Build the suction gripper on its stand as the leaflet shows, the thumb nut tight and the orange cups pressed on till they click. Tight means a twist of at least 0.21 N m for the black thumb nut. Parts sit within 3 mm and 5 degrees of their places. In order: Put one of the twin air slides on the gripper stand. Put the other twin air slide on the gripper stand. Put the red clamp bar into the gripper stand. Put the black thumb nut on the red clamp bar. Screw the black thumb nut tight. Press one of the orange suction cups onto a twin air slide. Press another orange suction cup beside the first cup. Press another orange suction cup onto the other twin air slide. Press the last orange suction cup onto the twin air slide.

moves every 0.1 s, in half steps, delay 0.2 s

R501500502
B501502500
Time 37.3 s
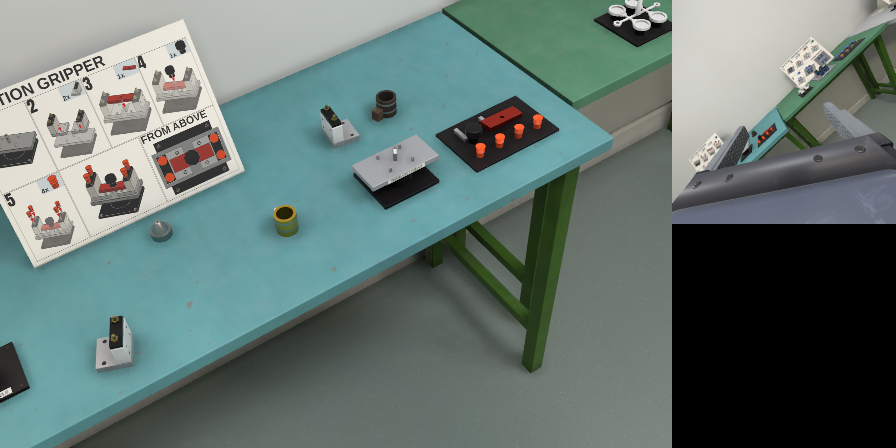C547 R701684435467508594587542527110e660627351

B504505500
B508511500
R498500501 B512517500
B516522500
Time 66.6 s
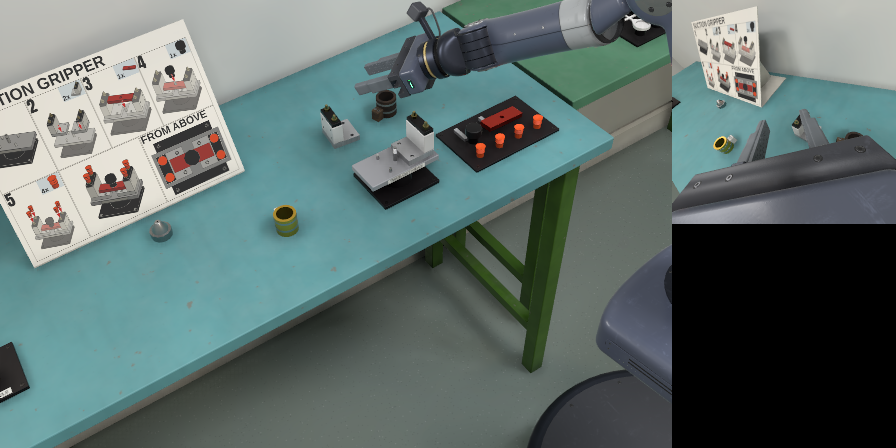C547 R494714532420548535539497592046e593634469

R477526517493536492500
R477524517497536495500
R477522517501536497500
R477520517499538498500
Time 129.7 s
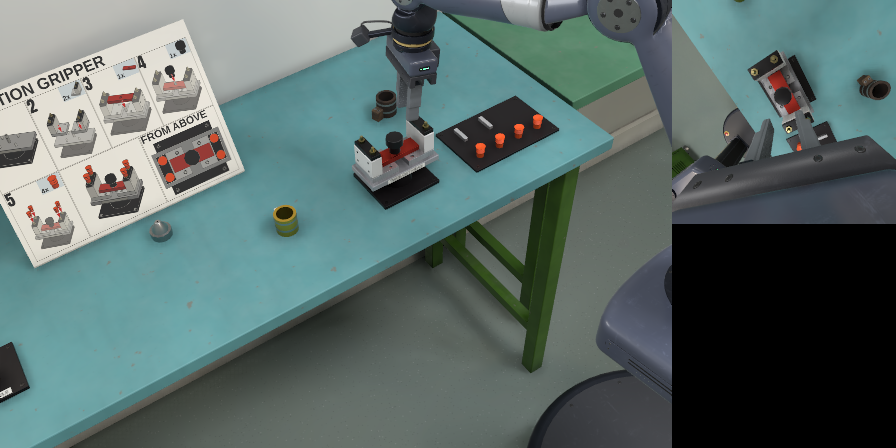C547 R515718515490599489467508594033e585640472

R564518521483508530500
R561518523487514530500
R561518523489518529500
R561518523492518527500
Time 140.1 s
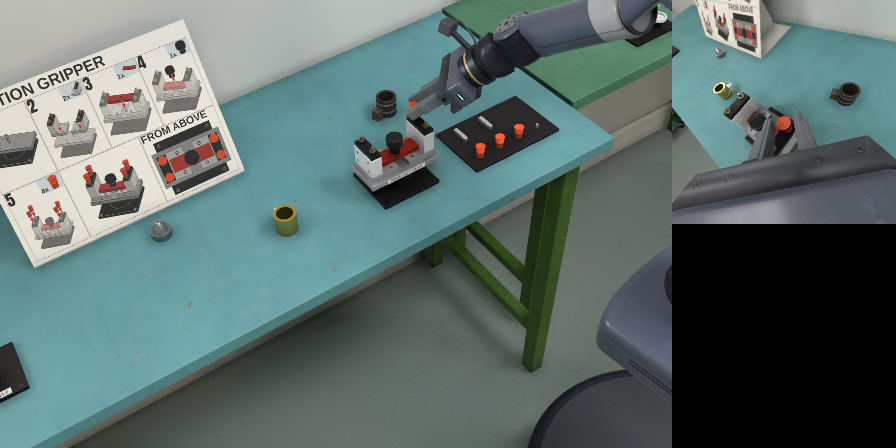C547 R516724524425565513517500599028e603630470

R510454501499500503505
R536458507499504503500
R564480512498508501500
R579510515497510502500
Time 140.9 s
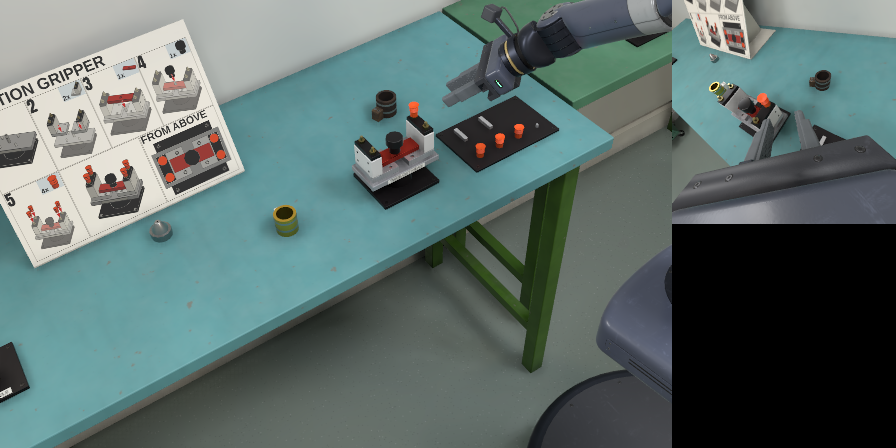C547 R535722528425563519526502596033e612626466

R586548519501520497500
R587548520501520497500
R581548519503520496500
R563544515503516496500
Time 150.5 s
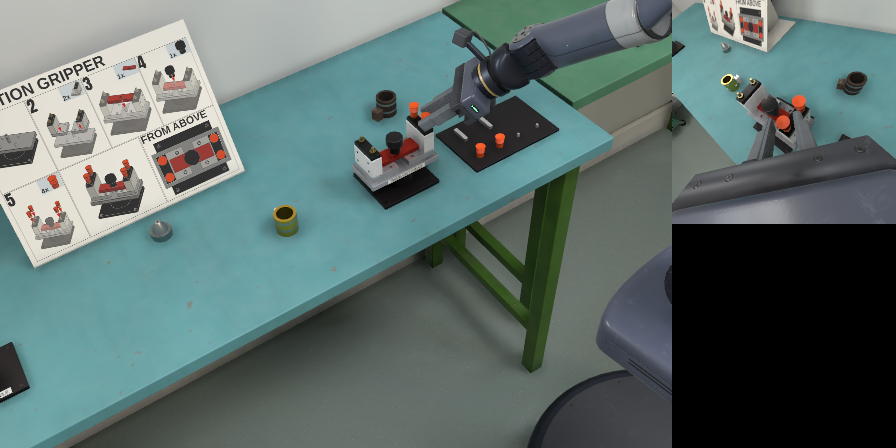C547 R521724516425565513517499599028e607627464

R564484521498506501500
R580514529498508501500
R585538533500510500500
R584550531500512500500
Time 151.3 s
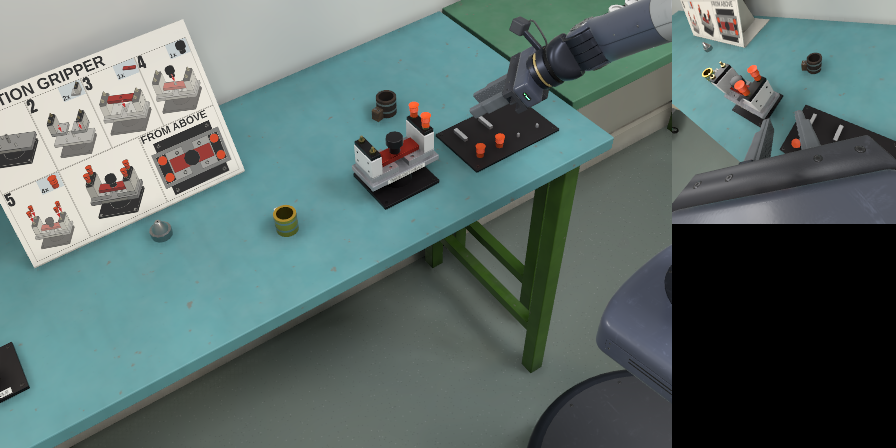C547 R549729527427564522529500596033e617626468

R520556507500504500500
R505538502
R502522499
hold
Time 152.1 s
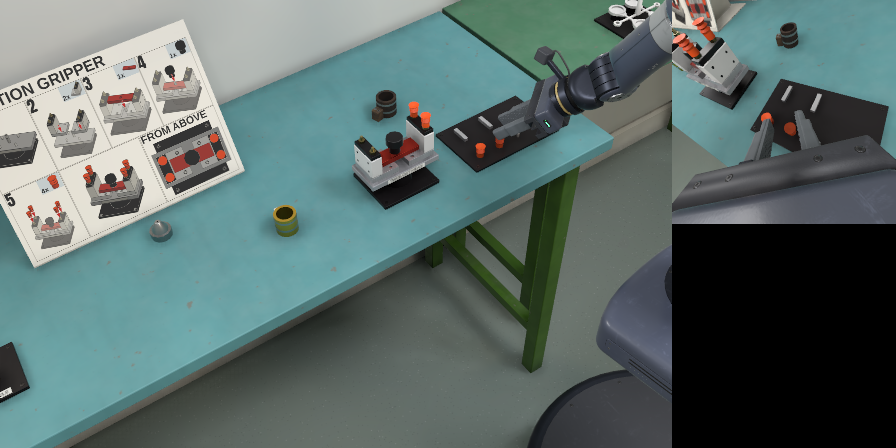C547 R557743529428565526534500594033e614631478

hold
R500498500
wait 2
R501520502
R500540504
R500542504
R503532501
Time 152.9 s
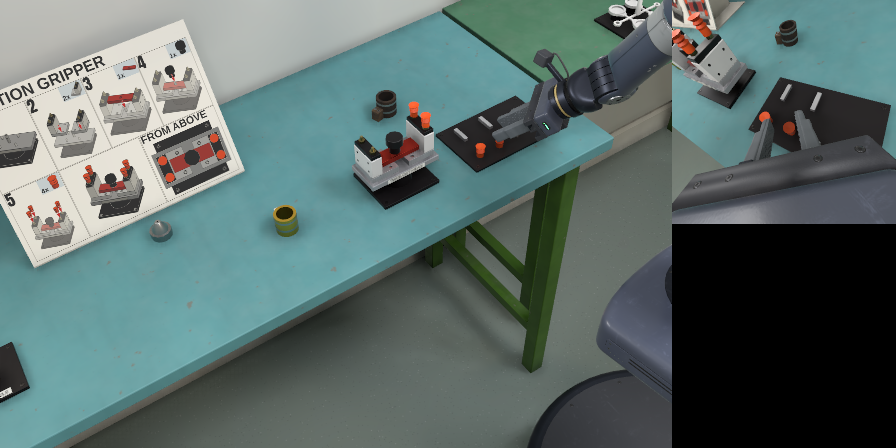C547 R556746530428565526533500594033e614632480

R502518499
hold
R502500499
R502500499502500499467
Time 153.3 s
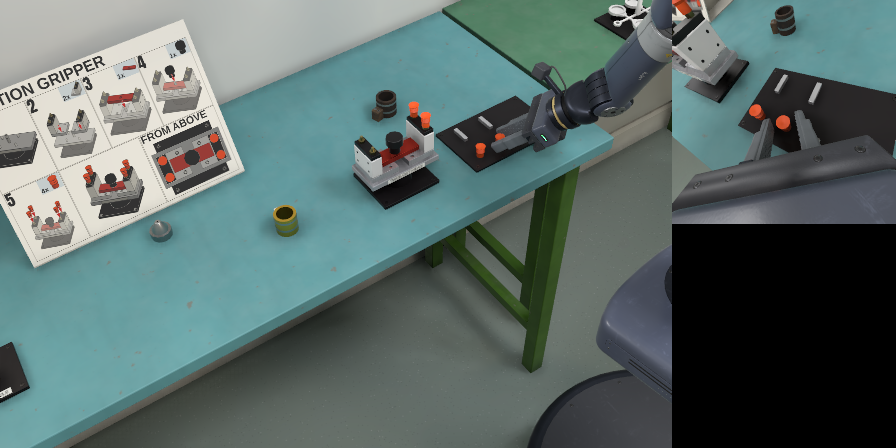C547 R556752530428565525533500594033e611636486

hold
R502498499500500500500
hold
hold
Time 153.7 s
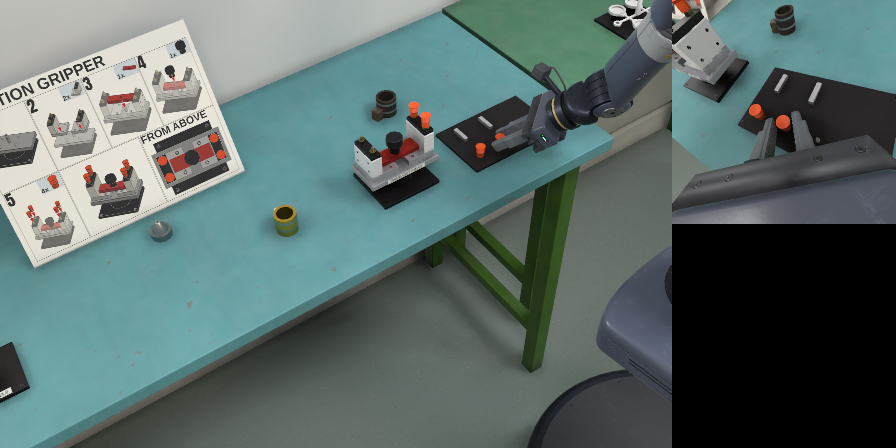C547 R556752530428565526533499594017e611636486

hold
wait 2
R500472500
R497444499
R492420493
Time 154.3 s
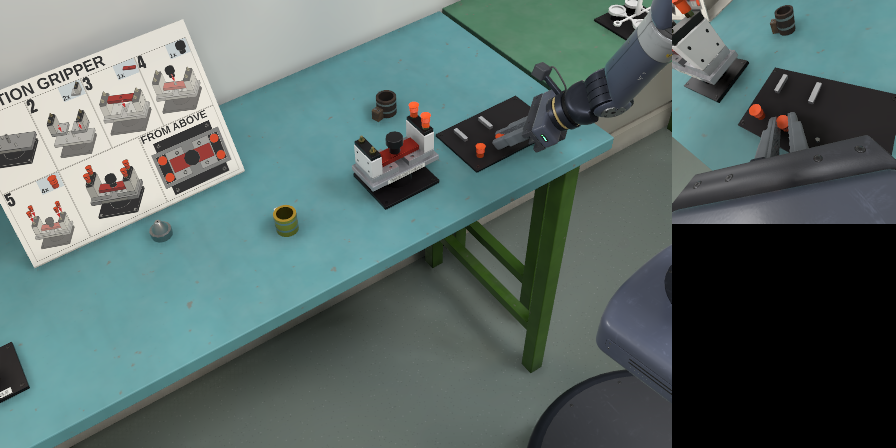C547 R557752530428565526533499594015e611636486

R483406489500498500500
R466406484499494498500
R449414478499492498500
R433428471497490499500
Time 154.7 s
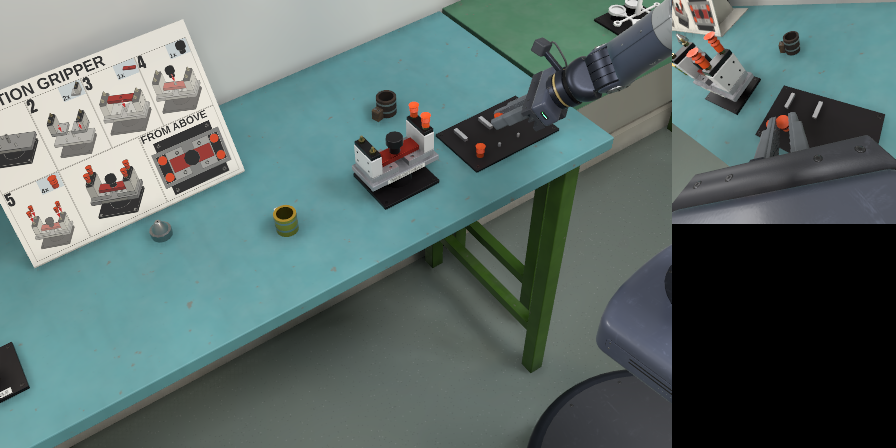C547 R554736529428565526533499594016e616628472

R423440465497490499500
R415454463499490498500
R410464461499488498500
R408470462500490500500
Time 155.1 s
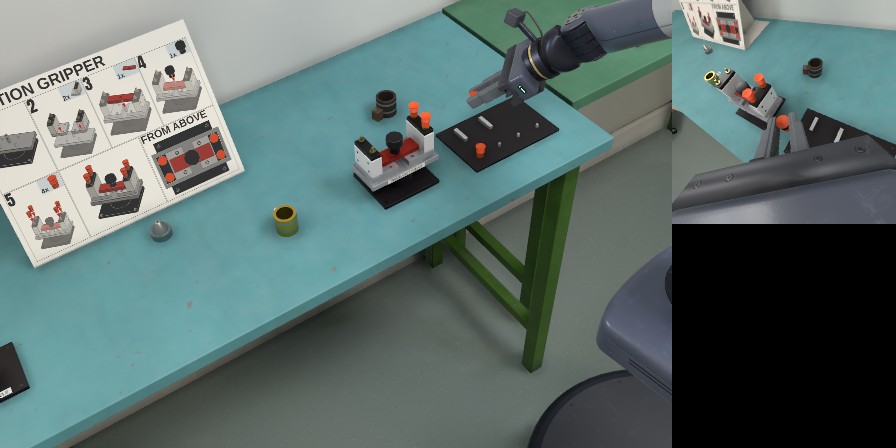C547 R540720523428566520527499596016e617624460

R408472462498492501500
R407470460499494503500
R408472462500496504500
R413492463500498504500
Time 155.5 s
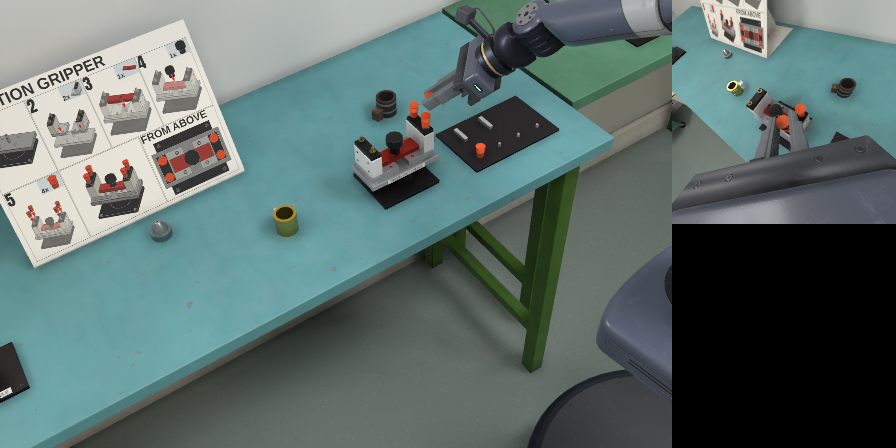C547 R517712514427567515519499598016e610625458

R422514468500498504500
R452538479
R482550492
R499542498501500502500
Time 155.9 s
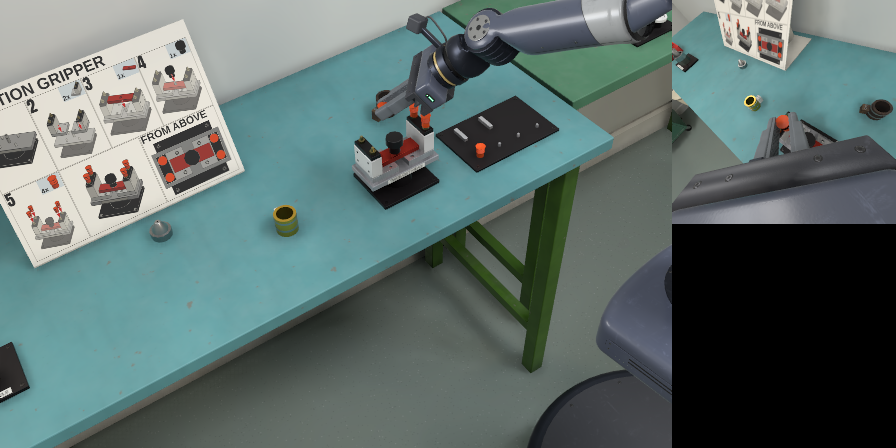C547 R499713506425565513517499599016e600628460

R503524501
R503508501
hold
hold
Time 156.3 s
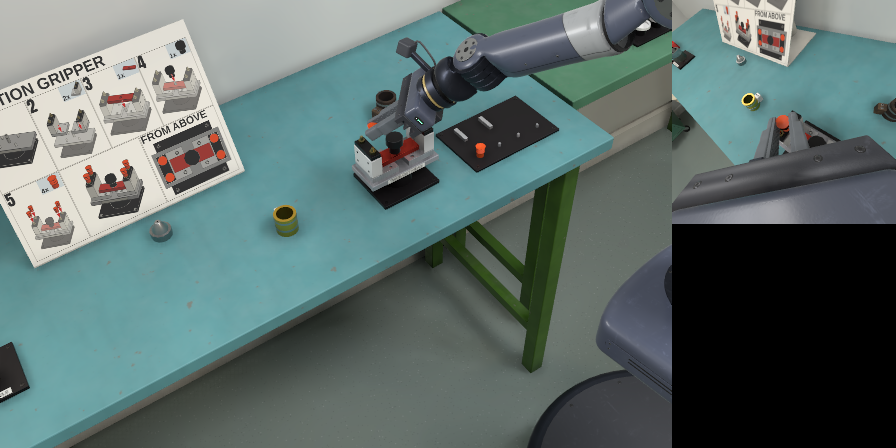C547 R497720506425564514517499599016e597630461

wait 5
R504498500
hold
hold
hold
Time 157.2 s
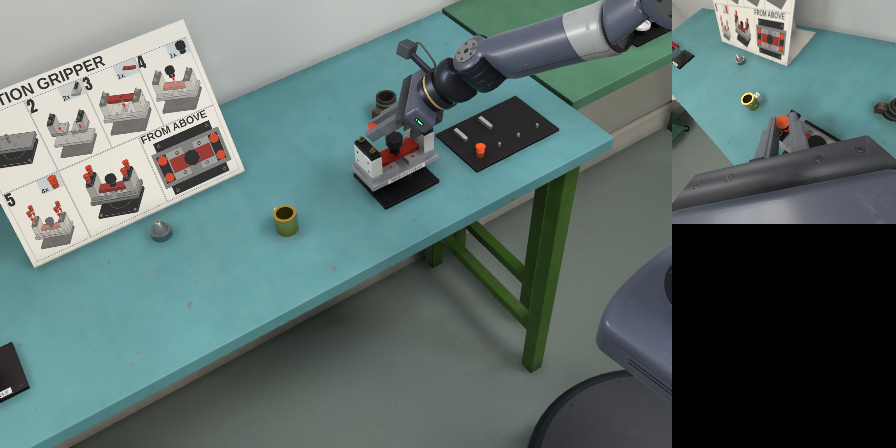C547 R498721506425564514517499599016e597630462

R488498511
R475500521
R477504520
R484504513498500501500
R492506507
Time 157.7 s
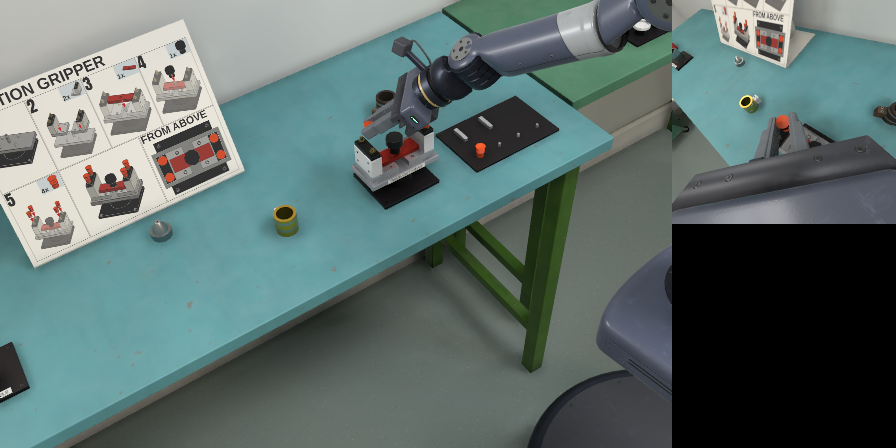C547 R494721509425565514517499599016e594632464

R497506502500500500500
R502506499
R503506498
R502506499
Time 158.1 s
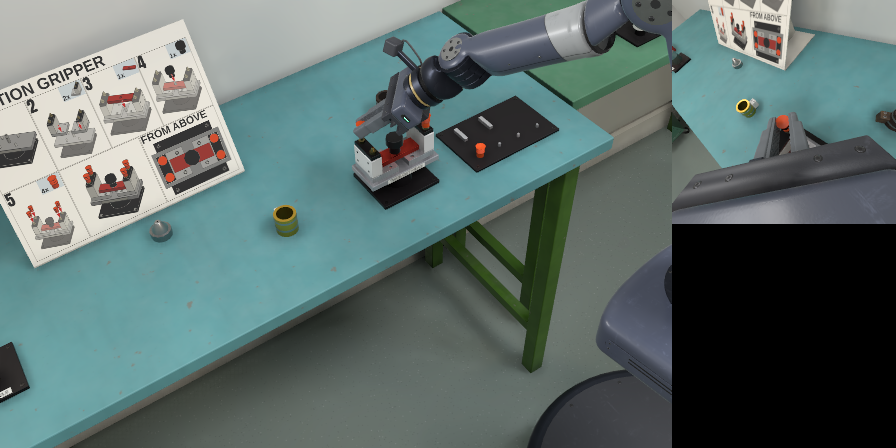C547 R492722510425565513517500599016e592633465

R502506499
R503504501
hold
hold
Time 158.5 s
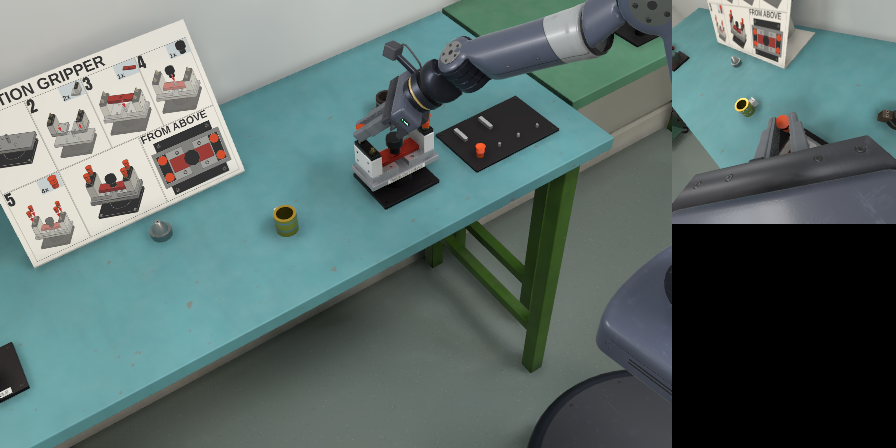C547 R492724510425565513517500599016e592633465

hold
R503504501
R503510501
R503512501
R503516501
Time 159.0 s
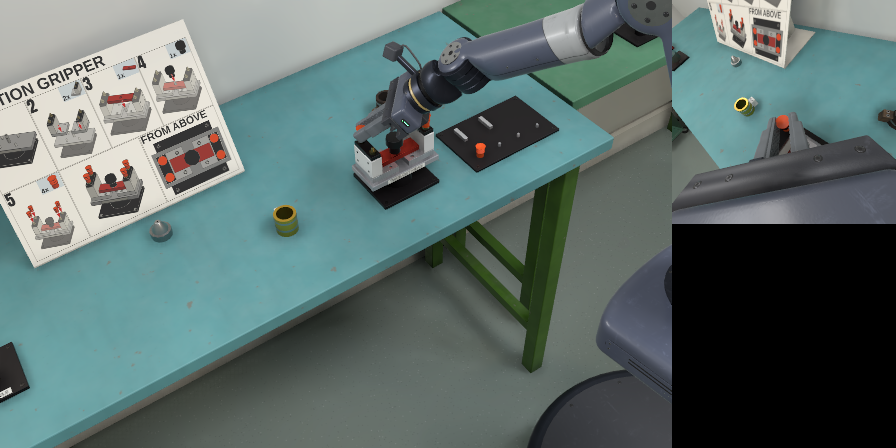C547 R492725510425565513517500599016e591634466

hold
hold
R503506501
R504500500
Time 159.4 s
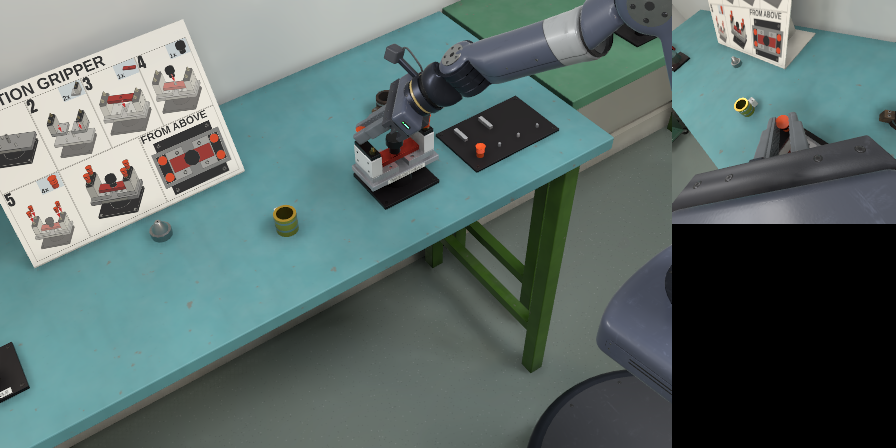C547 R492725510424564513517500599016e591634466

R503496501
R503492501
hold
hold
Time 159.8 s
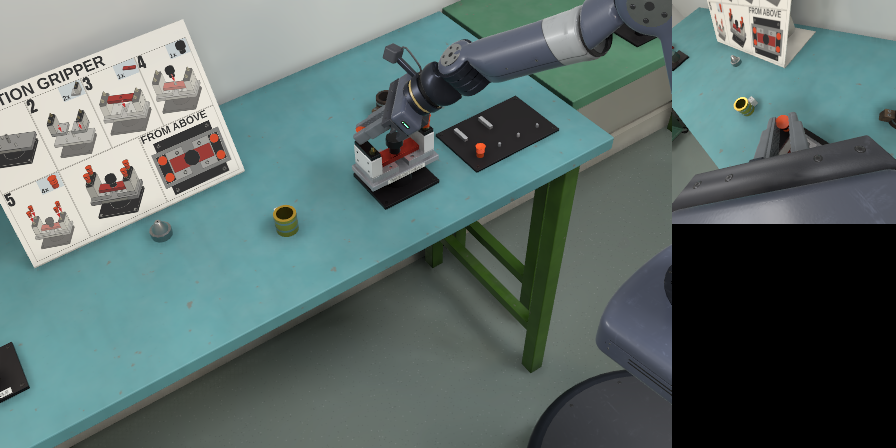C547 R492725510425565513517500599016e591634466

R503492501501500502512
hold
hold
hold
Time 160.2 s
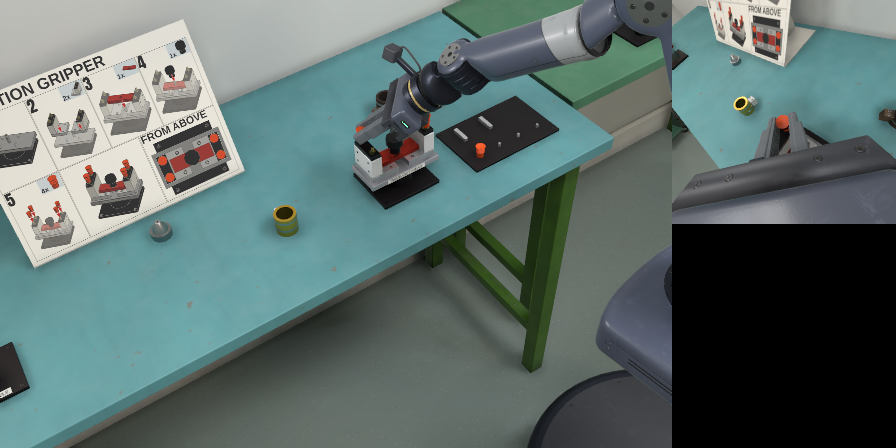C547 R492724510425565513517499599023e591633466

hold
hold
hold
R504476500
R511456503500502500505
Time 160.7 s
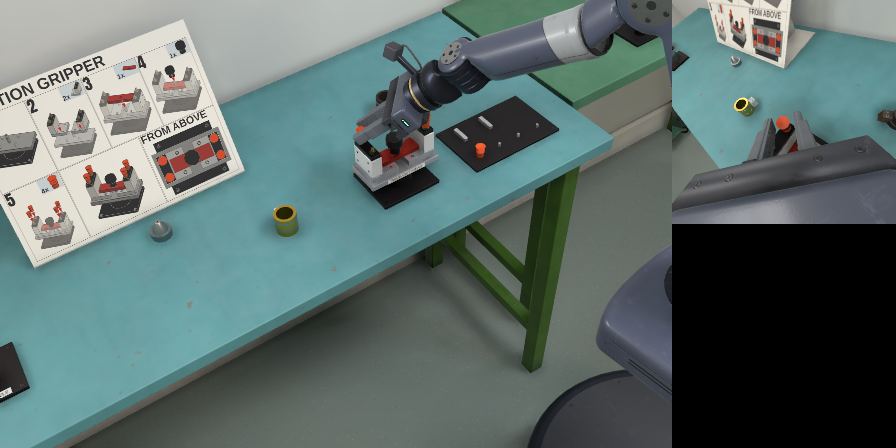C547 R492724510425565513517499599028e591633466

R532454508499502498500
R554464511499502498500
R578480516499504498500
R591492520499504498500
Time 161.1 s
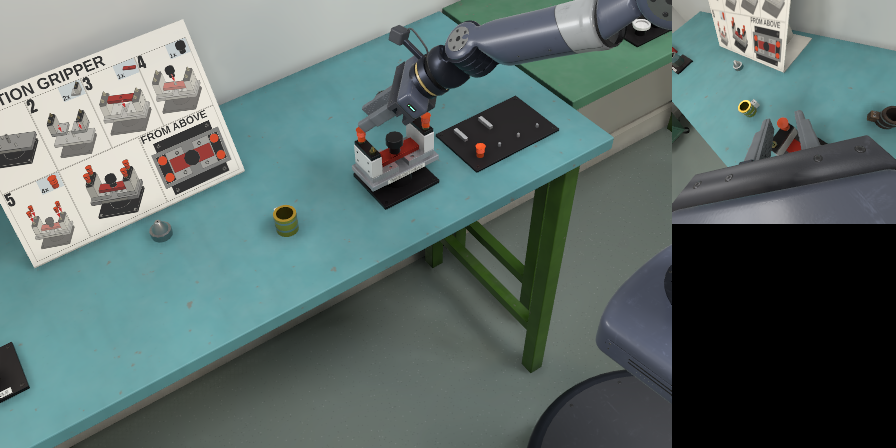C547 R497716511425565514518500598033e596631463

R596498524499506498500
R596500524499508498500
R596502524500508500500
R596506524503510501500
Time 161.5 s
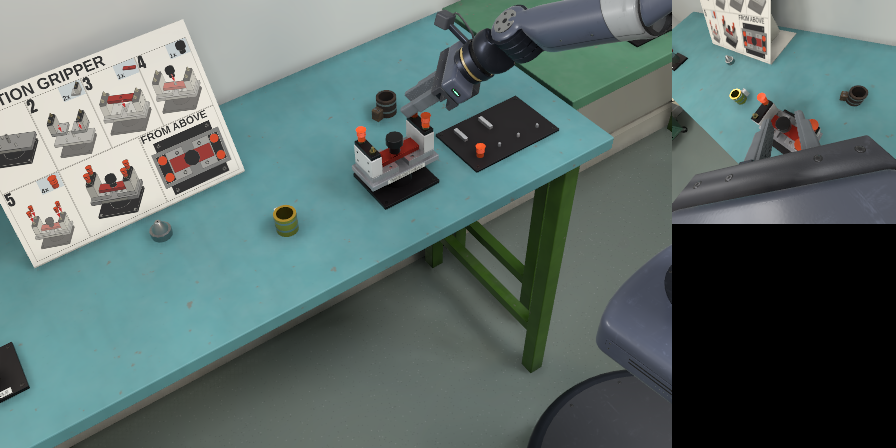C547 R516715516427566517522500598033e607626460

R591518523503512501500
R585534521500510500500
R567552518500508500500
R549566514501508502500
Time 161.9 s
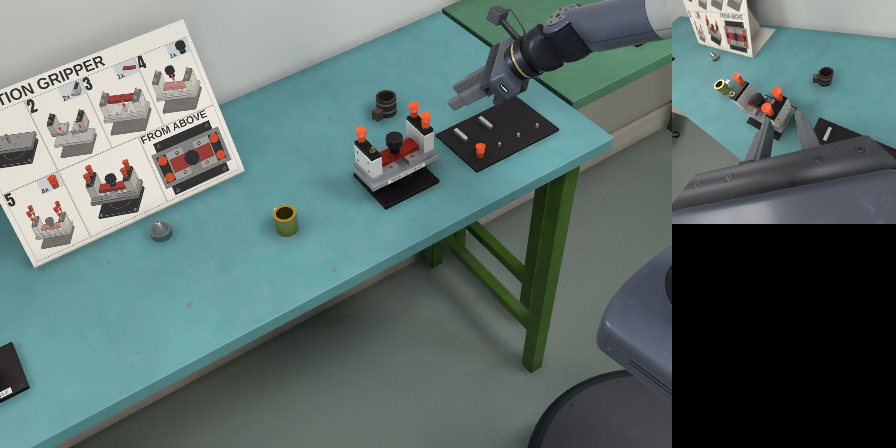C547 R536718521428565523529499596033e617623457

R533574509
R519576505502502499500
R509568504
R504556500
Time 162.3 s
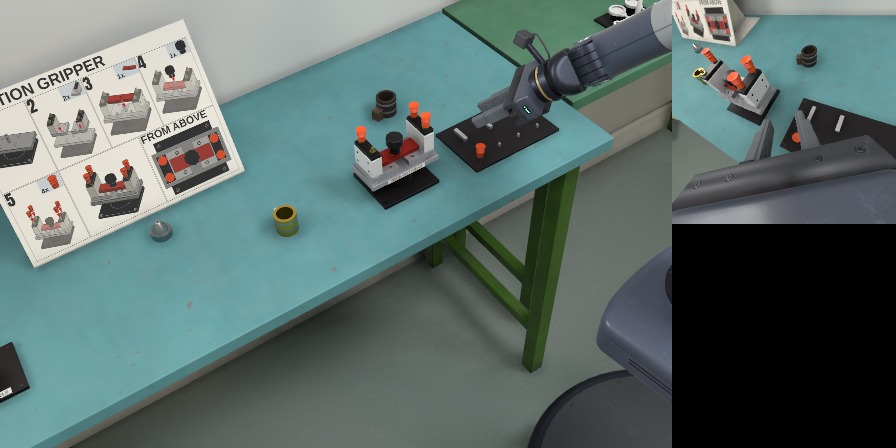C547 R546732523428565526533500594033e615625465

R502536499
R502518499
R502506499
hold
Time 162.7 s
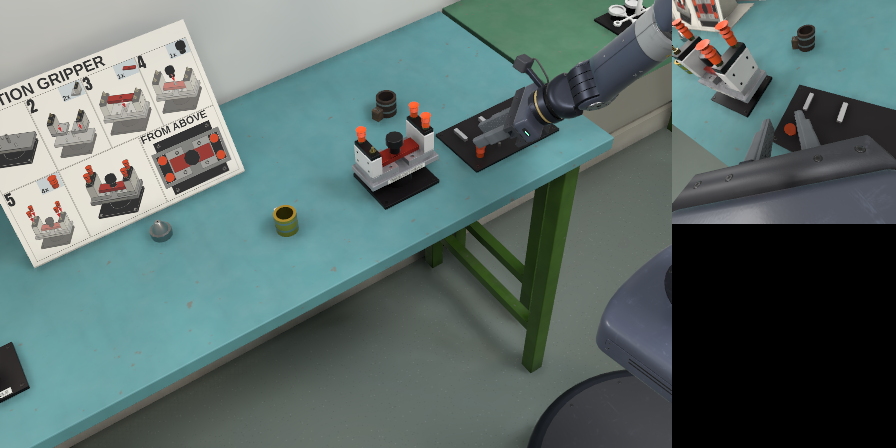C547 R547743523429565526533499594033e609630475

hold
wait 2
R499518503
R498538505
R500542504
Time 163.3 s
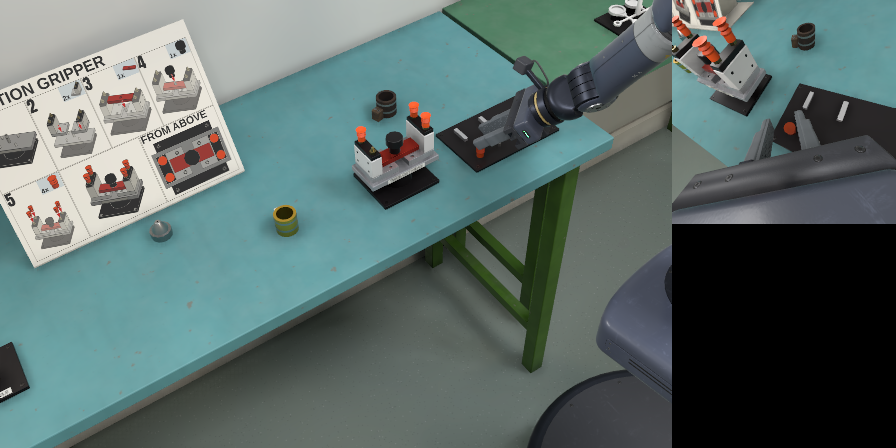C547 R547744523429565526533499594033e609630475

R501532502
R503518501
hold
R502500499
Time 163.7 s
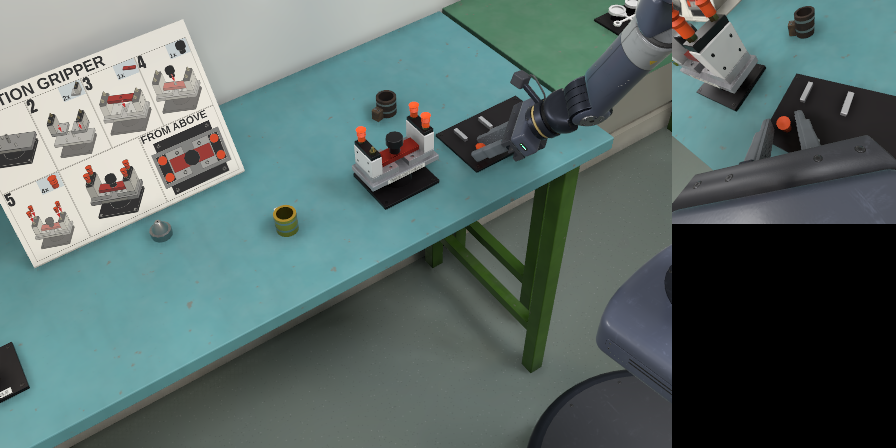C547 R547752524429565526533499594033e605635482

R501500497500502500467
hold
R500498500
hold
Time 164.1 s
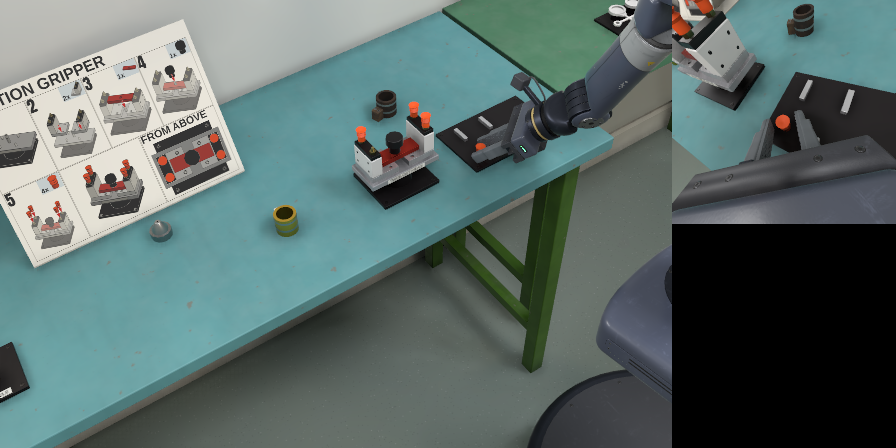C547 R547753524429565526534499594033e605636483

hold
hold
hold
hold
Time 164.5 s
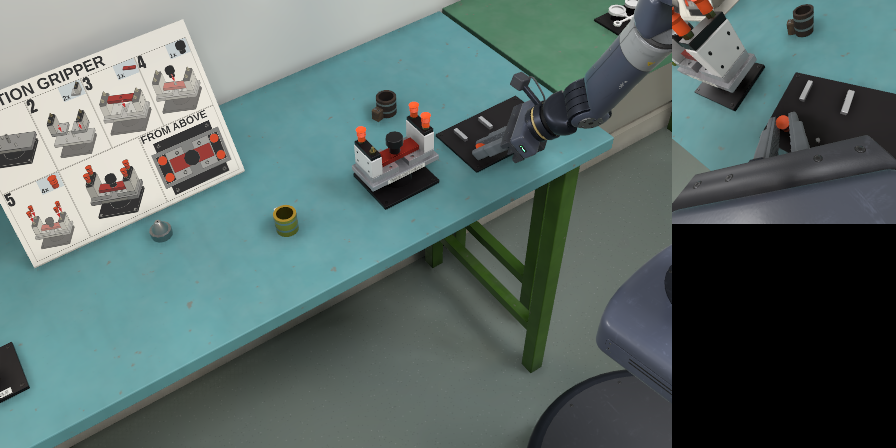C547 R547752524429565526534499594014e605636482

hold
hold
R502476499
R502450499
R498428497500498500500
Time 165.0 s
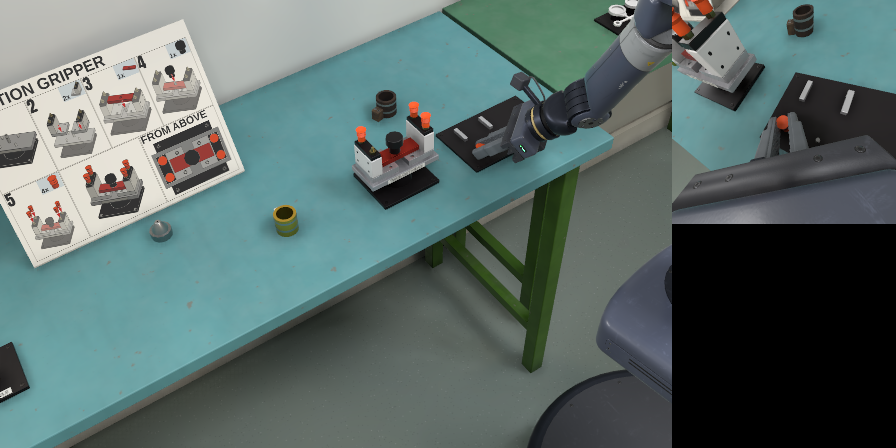C547 R547752524429565526534499594015e605636482

R490414494
R481408490500496500500
R473412485499496498500
R459418479497494499500
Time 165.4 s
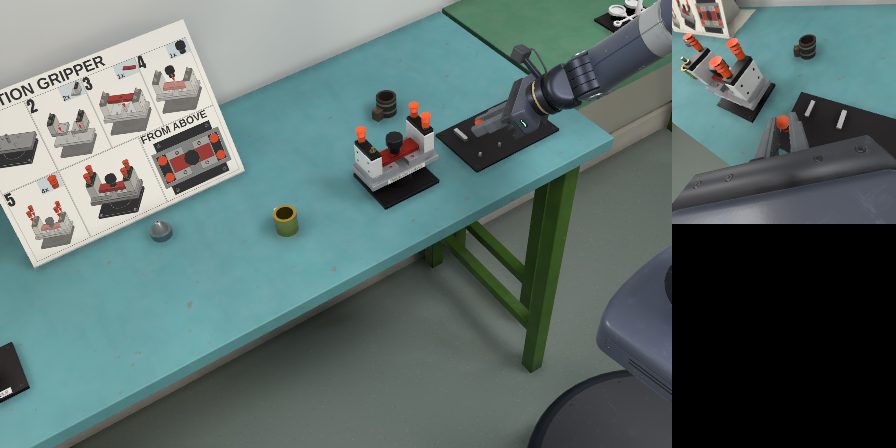C547 R544733523428565526533499594016e613626467

R444428474497492499500
R432444469499490498500
R423458465499490498500
R418474463500490500500
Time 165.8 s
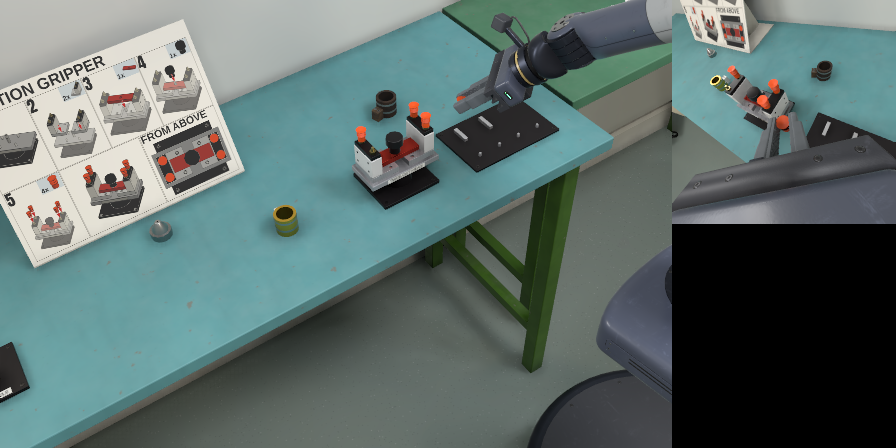C547 R534719519428566522528499596016e616623458

R414484461498490501500
R413488459499492503500
R414490461501492502500
R417498462501494502500
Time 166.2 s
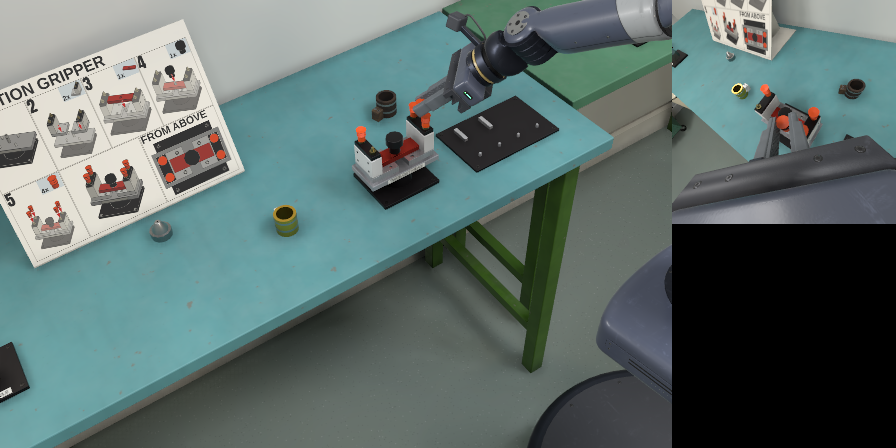C547 R513713510427566516521499598016e609625457

R424510467500496504500
R451526477
R479536491
R496530497
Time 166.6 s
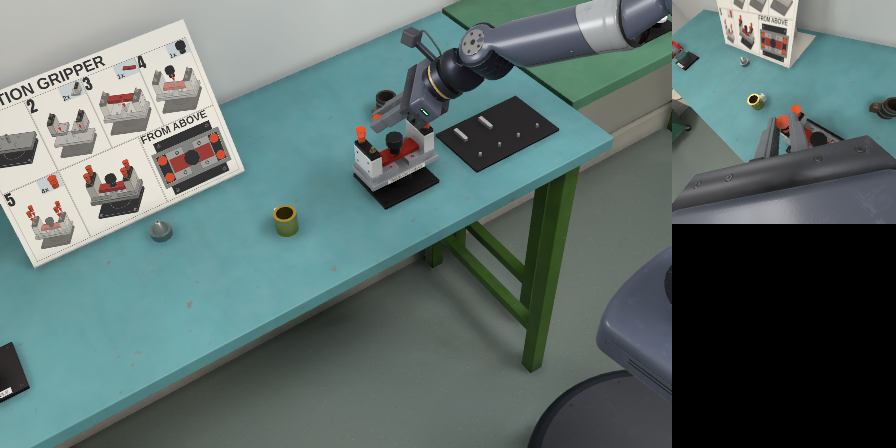C547 R497716503425565514518499598016e600628458

R502518499
R504508500
hold
hold
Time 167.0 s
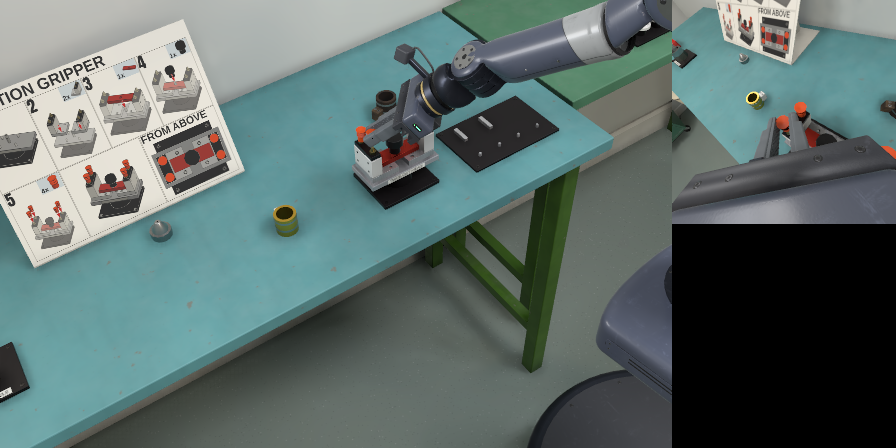C547 R497721502425565514517499598016e597629460

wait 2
R501502502
R501506502499500503500
R503506501
R502506499
